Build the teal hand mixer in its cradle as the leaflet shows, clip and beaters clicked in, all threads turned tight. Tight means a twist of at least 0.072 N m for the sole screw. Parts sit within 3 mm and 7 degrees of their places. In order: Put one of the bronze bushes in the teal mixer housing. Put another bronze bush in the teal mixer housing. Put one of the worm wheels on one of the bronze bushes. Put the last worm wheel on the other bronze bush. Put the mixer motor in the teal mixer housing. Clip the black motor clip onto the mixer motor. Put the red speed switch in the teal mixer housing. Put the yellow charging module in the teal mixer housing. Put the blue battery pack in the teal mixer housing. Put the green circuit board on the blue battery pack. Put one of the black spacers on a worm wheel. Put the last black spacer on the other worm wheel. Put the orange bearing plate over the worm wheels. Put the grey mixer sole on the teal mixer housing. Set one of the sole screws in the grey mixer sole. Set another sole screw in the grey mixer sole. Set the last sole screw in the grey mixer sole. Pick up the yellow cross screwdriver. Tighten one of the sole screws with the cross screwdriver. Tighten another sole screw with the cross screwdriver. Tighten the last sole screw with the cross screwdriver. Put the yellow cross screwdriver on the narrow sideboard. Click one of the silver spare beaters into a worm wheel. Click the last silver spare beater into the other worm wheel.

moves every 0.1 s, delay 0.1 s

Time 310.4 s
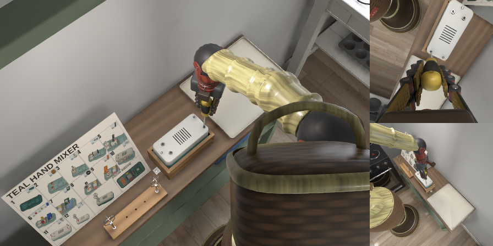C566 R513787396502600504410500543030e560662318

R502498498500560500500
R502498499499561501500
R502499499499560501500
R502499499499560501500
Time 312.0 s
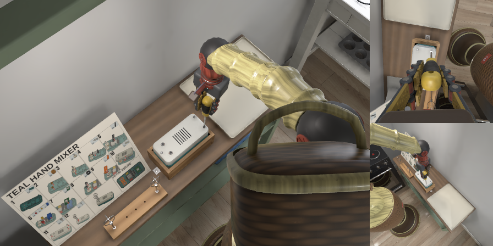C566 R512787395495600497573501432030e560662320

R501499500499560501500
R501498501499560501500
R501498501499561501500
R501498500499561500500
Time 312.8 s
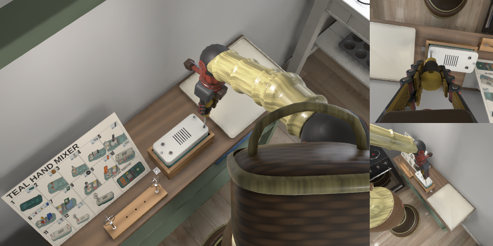C566 R512787396496600504437500423030e561661317

hold
hold
R502493498
R502488498500496500500
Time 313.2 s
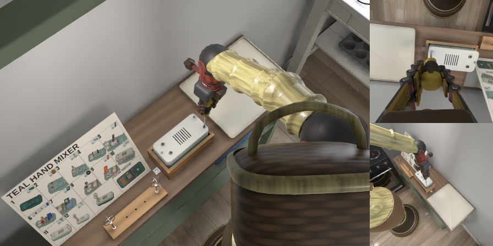C566 R512787396496600504436500423030e561661317

R502489499500477500500
R501495499500455500500
R501499499500442500500
R501499498500439500500
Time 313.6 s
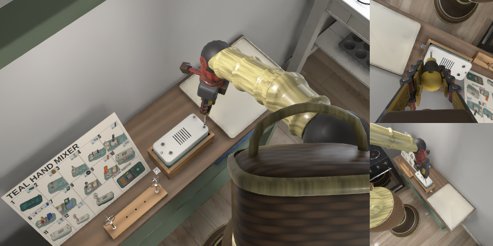C566 R512784396495600502473500404030e561661316

R502498498501439500500
R503498498501439500500
R503498498501438499500
R503498499501438499500
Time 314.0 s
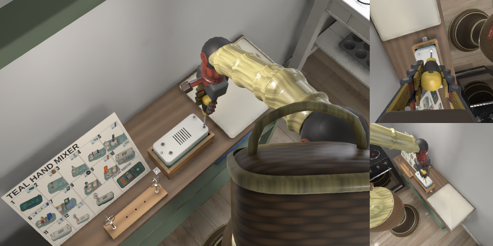C566 R512784395495600497557501418030e561661318

R502498499501438499500
R503499499500438500500
R503499499500438500500
R503498500501438499500
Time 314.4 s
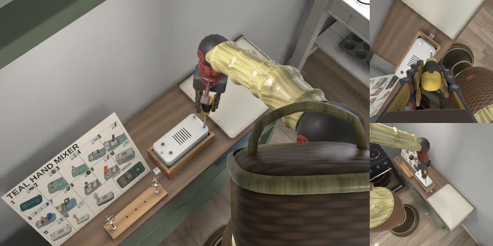C566 R513784395498600495600501493030e560662320

R502498500501438499500
R502498500501438500500
R502498500501438500500
R502498500501438500500
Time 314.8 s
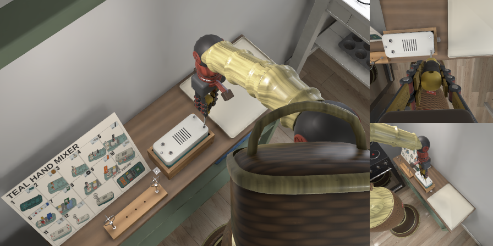C566 R513784396503600496569501573030e559662320

R502498500501438499500
R501498501501438499500
R501498500501438499500
R501498500501438500500
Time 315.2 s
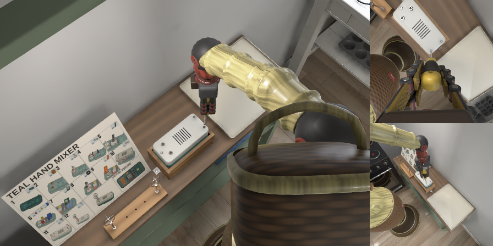C566 R513784396505600500487500599030e559662319

R500498500500438500500
R501498500500441500500
R501499500501461500500
R501499499501484500500
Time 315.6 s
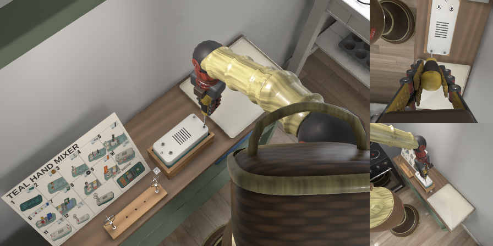C566 R513784396503600504417500556030e560661318

R501498499
R501497499500499500500
hold
hold
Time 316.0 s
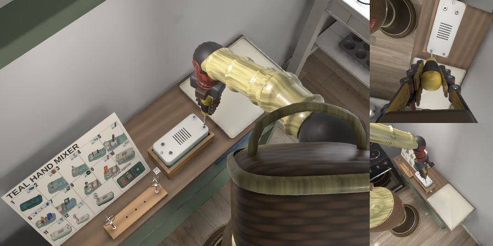C566 R513784396503600504413500550030e560661317

R502500499499500501500
R502502499498500501500
R502506499
R502508500499504500500
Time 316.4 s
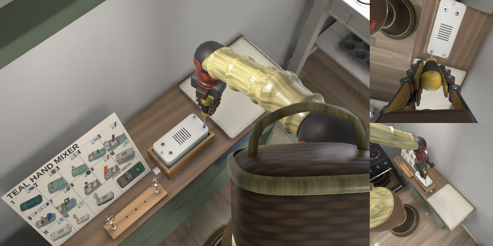C566 R513785396502600503413500550030e560661318

R502506499500525501500
R502501499500547501500
R502500498500559501500
R502500498499562501500
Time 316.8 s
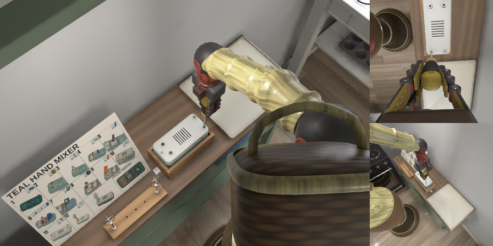C566 R513787396502600502435500576030e559662319

R502499498499562501500
R501499498500562501500
R501499498500562501500
R501499499500562501500
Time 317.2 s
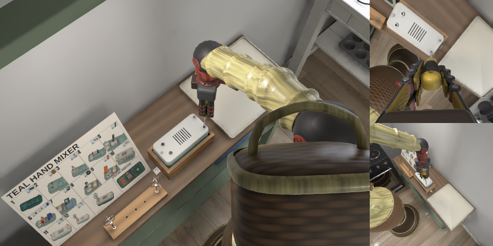C566 R513788395503600499528500596030e558662321

R501498499501562501500
R501499499501562501500
R501498499501562501500
R501498500501562500500
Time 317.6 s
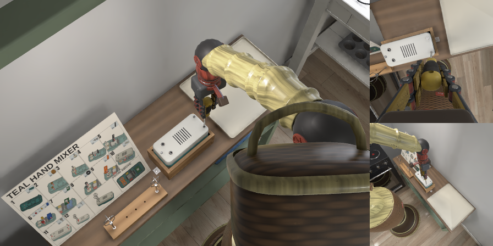C566 R513788395501600496592501539030e558662321

R501498500501562500500
R501499500500562500500
R501499499500562500500
R501499499500562500500
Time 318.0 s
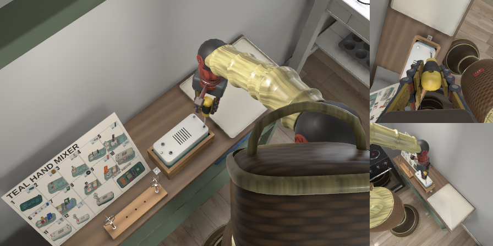C566 R512788395498600497588500453030e559662321

R501499499500562500500
R501499500500562500500
R502499500499562499500
R502499500499562499500
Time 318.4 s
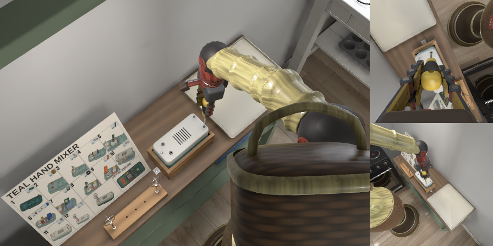C566 R512788395496600500519500402030e560662319

R502498500499562500500
R502497500500557500500
R502492500500537500500
R501487499500511499500
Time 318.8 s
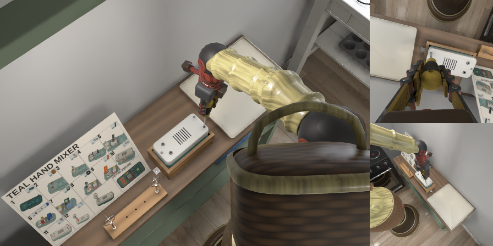C566 R512788396497600502441500420030e560662318

R501489499500478500500
R501494499500453500500
R502498499500440500500
R501498499500438499500
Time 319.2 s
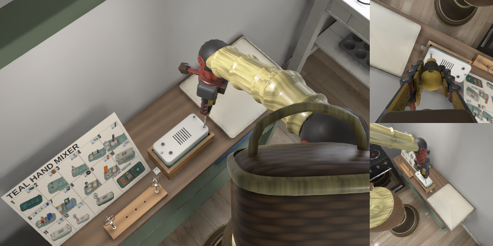C566 R512785396497600501475500403030e561661317

R501499498500438500500
R502498498500439500500
R503499498500439500500
R503498498501438500500
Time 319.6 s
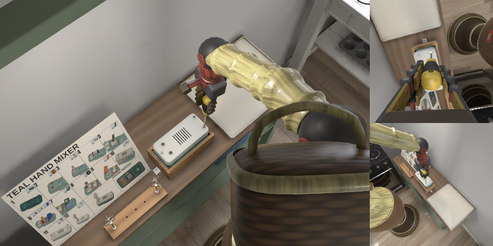C566 R512785395498600498559500419030e560661318

R503499498500438500500
R503498499500438499500
R502498500501438499500
R502498500501438500500
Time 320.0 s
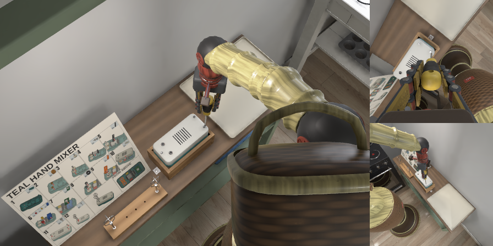C566 R513785395500600497600500495030e560662319

R502498500500438500500
R503498500500438500500
R502498500501438500500
R502498500501438500500
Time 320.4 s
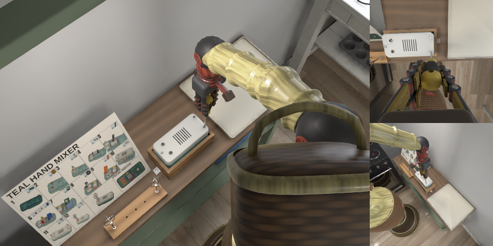C566 R513785395502600497567501574030e559662320

R502498500501438499500
R502498501501438499500
R501499501500438500500
R500499500500438500500
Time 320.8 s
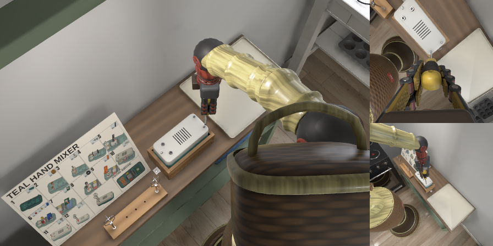C566 R513785396503600500484500599030e559661319

R501498500501438500500
R501498499501443500500
R501498499500463500500
R501498499500485500500
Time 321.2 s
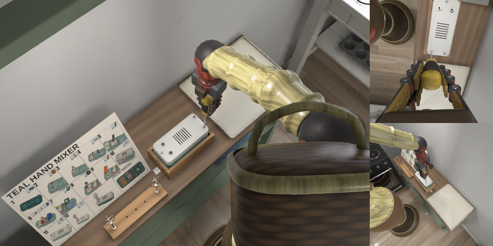C566 R513785396502600502417500555030e560661318

hold
hold
R502499500499500501500
R501501500498500501500
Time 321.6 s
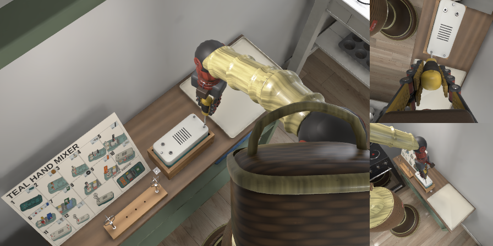C566 R513785396501600502413500550030e560661318

R501506500498500501500
R502509500499504501500
R502506499500524501500
R502501498500547500500
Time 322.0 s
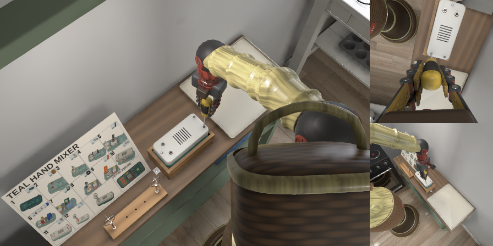C566 R513788397500600500416500555030e559662320

R502499497500559501500
R502499498500562501500
R502499499499562501500
R501499499499562501500
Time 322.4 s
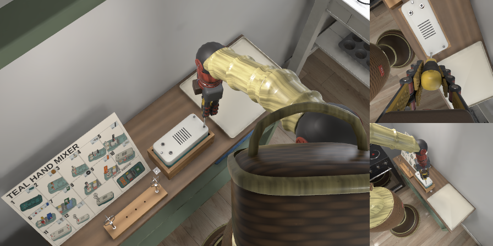C566 R513788396501600501473500596030e559662320

R501499499500562501500
R501499498501562501500
R501498498501562501500
R501498499501562501500
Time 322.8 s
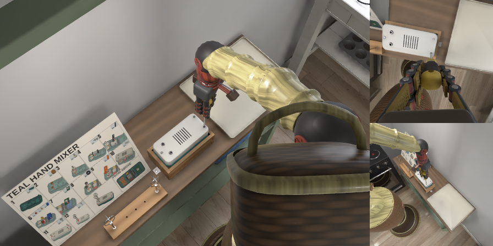C566 R513788396501600499558500582030e559662320

R501498499501562501500
R501498500501562500500
R501498500501562500500
R501498500501562500500
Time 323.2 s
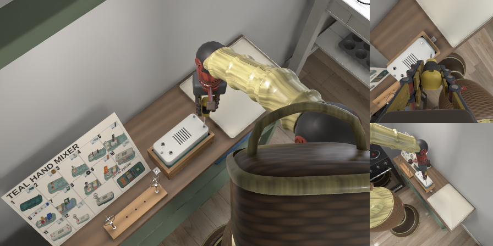C566 R513788395500600499600500496030e559662320

R501498499501562500500
R501498499500562500500
R501498500500562500500
R501498501500562500500
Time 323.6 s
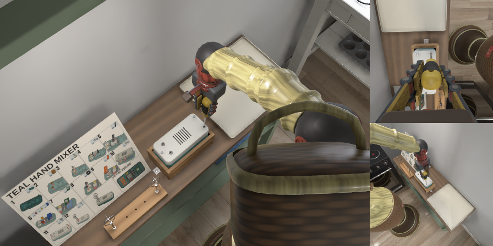C566 R512788395499600500560500420030e559662320

R501498501500562500500
R501498500500562500500
R502498500500561500500
R502497500501557500500
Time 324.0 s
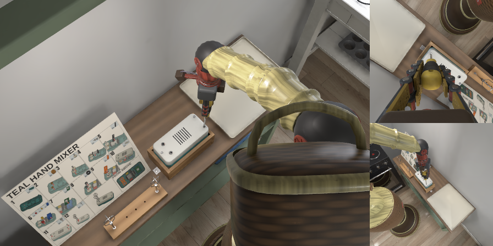C566 R512788396500600500475499403030e559662320

R502492500501537500500
R502487500500511499500
R501489499500478499500
R501495498500453499500
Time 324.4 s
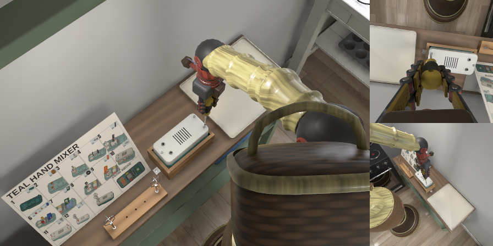C566 R512786396500600500438500421030e559662319

R501499498500440500500
R501499498500438500500
R502498498500439500500
R502498498500439499500
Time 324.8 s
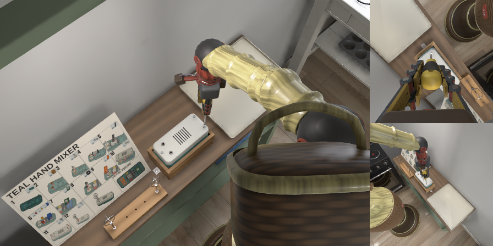C566 R512785396500600500520500402030e560661319

R503498498500438499500
R503498498500438499500
R503498499500438500500
R502498499500438500500
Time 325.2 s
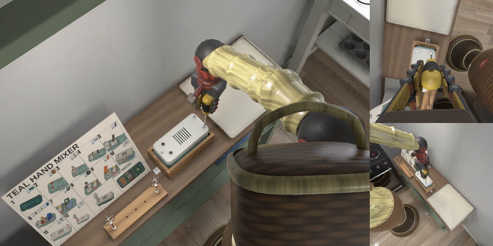C566 R512785395500600500588500453030e560661318

R503498499500438499500
R503498500500439499500
R502499500500439499500
R502499500500438500500
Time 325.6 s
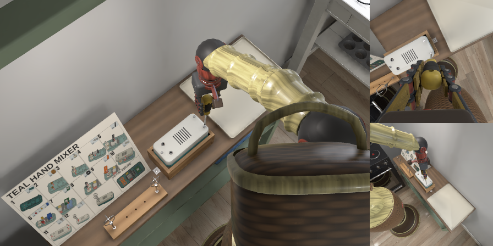C566 R513785395500600500592500538030e560661318

R502498500500438500500
R503498500500438500500
R502498500501438499500
R502499500501438499500
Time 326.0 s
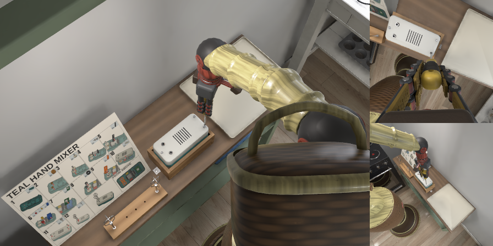C566 R513785396500600500528500596030e560661319

R501498500501438500500
R501498501500438500500
R501498501500438500500
R500498500500442499500
